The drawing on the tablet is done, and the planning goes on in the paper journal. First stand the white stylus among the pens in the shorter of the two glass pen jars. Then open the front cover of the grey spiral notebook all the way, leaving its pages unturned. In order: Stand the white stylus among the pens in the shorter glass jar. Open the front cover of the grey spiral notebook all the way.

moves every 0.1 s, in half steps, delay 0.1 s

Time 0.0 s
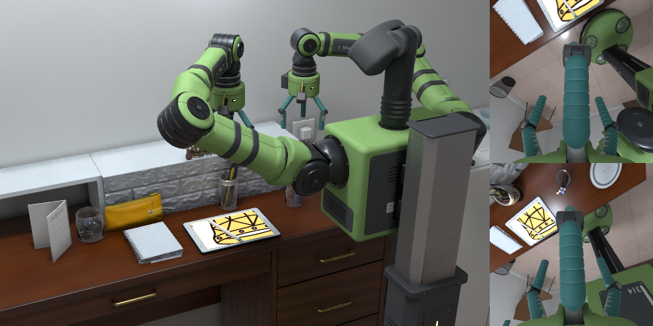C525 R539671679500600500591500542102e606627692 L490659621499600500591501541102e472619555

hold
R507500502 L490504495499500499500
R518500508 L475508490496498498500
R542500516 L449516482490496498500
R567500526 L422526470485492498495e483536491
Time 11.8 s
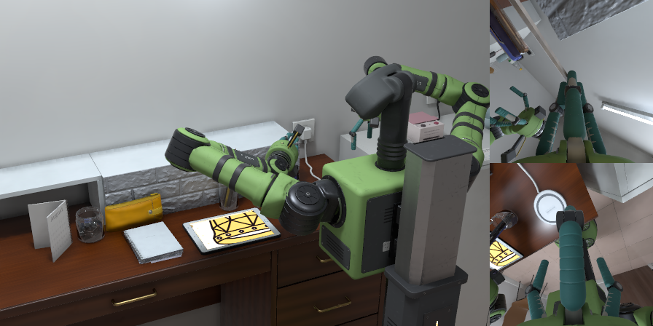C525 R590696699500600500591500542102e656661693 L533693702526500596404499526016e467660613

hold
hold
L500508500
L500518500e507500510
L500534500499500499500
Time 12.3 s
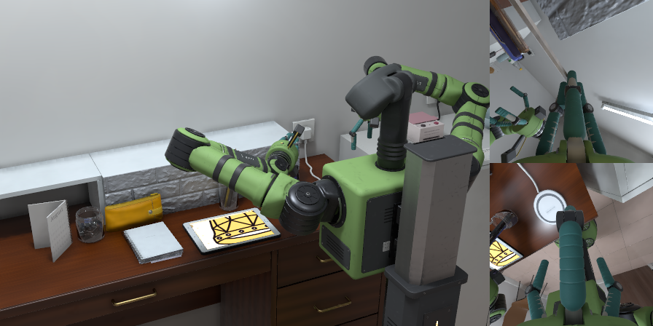C525 R590696699500600500591500542102e656661693 L533694702526500596404499526016e467660613

L501546501e509512525
L500552506496500498500e510512526
L497550508492500497500e511504525
L494544514488500495500e512498519
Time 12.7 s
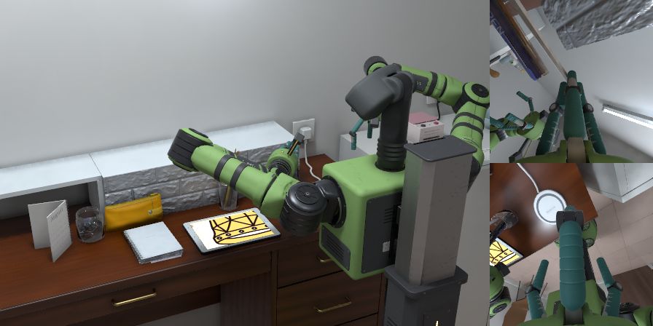C525 R590696699500600500591500542102e656661693 L534701702527501596404501527016e468662616

L494536514486500494500e509496513
L494528514488500495500
L495518510492500497500
L497510506
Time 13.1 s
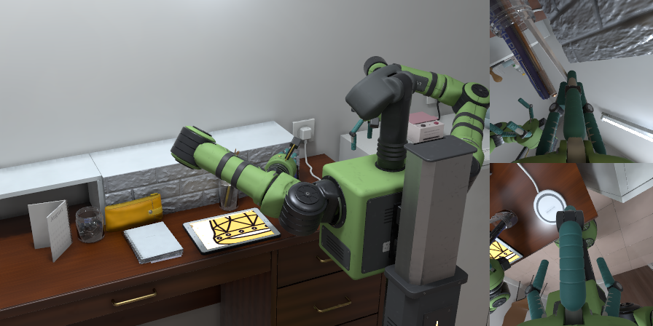C525 R590696699500600500591500542102e656661693 L533707705527507596404506526016e470662619

hold
hold
hold
hold
L500500500500500500516
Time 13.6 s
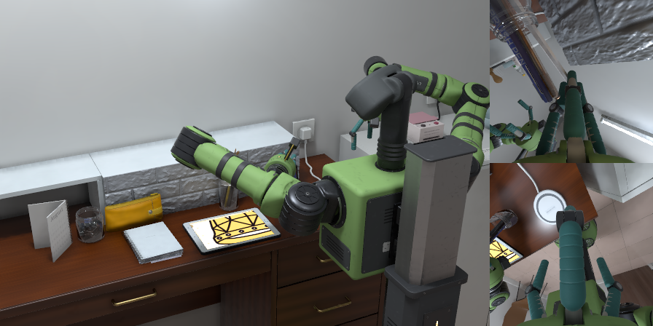C525 R590696699500600500591500542102e656661693 L532708705527508596404506526016e470662619

hold
hold
hold
hold
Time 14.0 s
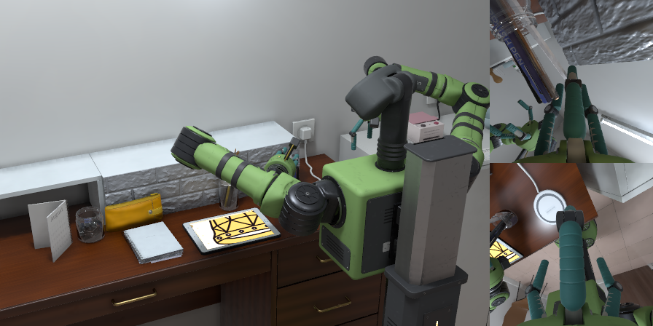C525 R590696699500600500591500542102e656661693 L532708705527508596404506526032e470662619

L498492491
L495484480
L486472461499502501500
L479466449496504504500
L466468444491510511500
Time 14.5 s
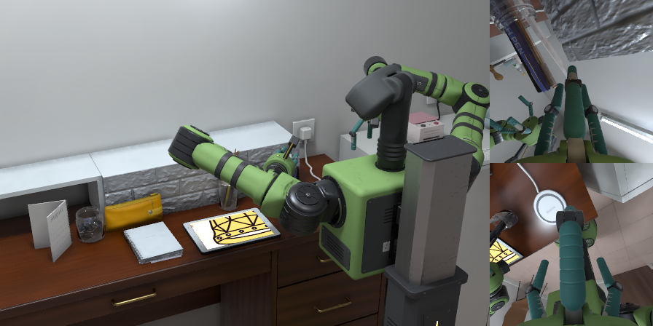C525 R590696699500600500591500542102e656661693 L531705701527509596404506527032e468660616

L457478447485516519500
L450488451480520526500
L449494452479524530503
L449498455477526531500
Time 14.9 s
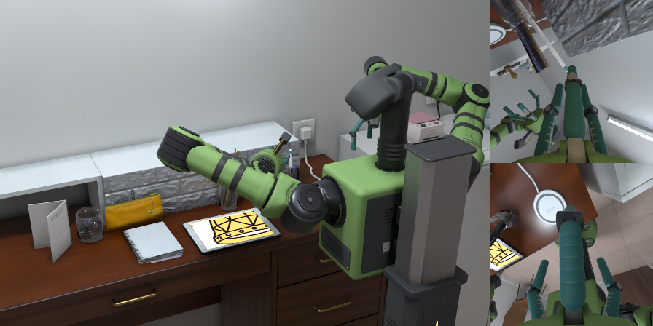C525 R590696699500600500591500542102e656661693 L524701692534520592406498535032e464653599

L447502456474526531503
L444504456474526531500
L444506456474526531500
L444508456476526533500
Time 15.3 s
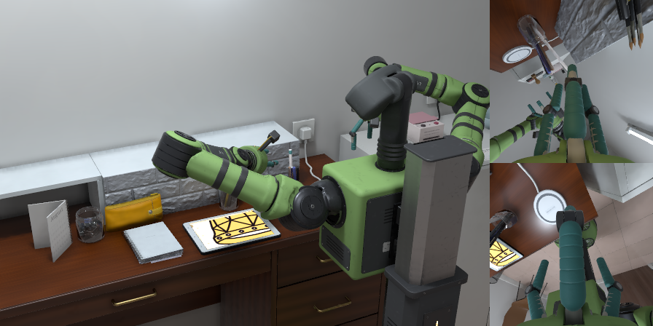C525 R590696699500600500591500542102e656661693 L515702685542539582414487550036e464649582

L443512457476526533500
L441514459476524533500
L440516460474524531503
L441516462474524531500
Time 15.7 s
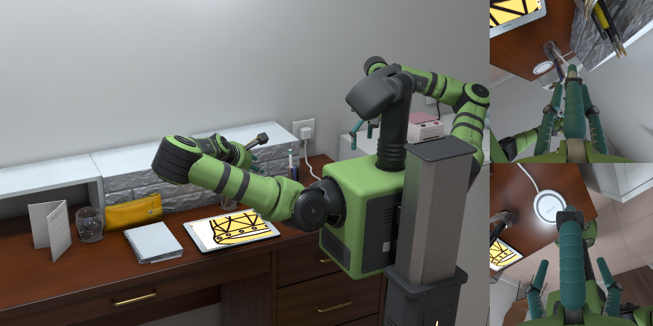C525 R590696699500600500591500542102e656661693 L505703677544558569426480564036e465648574

L440518463474526531504
L440520463476526533500
L437522463476526533500
L437524463476526533500
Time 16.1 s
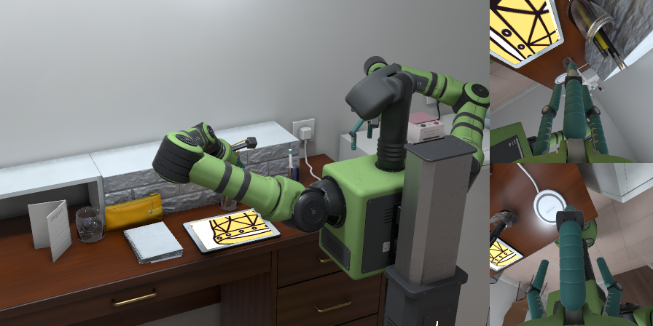C525 R590696699500600500591500542102e656661693 L494706671541574554440477577040e466647572

L435526464474526534500
L437528466474526534500
L435528467474524534503
L435530470476524533500
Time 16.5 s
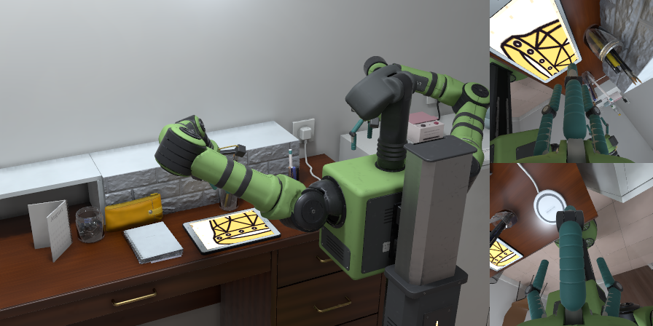C525 R590696699500600500591500542102e656661693 L483710665532588536457479588040e467644575

L434532468476524533504
L432534470476526533500
L432536470474526531500
L432536472476524533500
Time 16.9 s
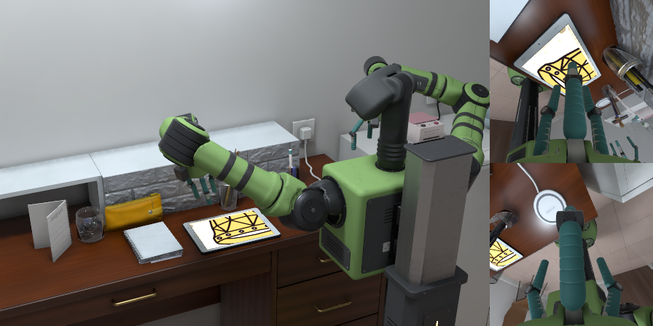C525 R590696699500600500591500542102e656661693 L472716660518596520474485595044e468641581

L432538472476524533500
L431540474476524533500
L431542474477526531503
L429544475477526531500e495514534
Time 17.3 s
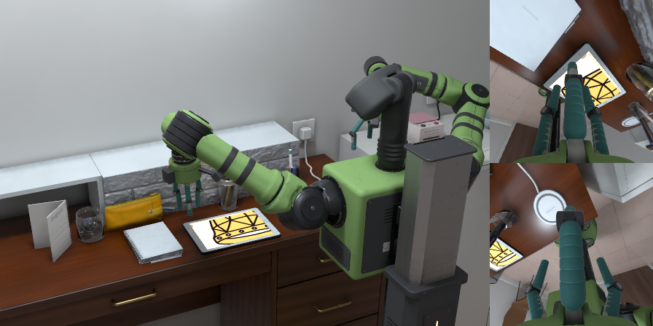C525 R590696699500600500591500542102e656661693 L460722655502600504490496599044e470640587

L432542475477524531500e490522528
L443536481480520526500e489522523
L458526486485514519500e492516518
L476514492
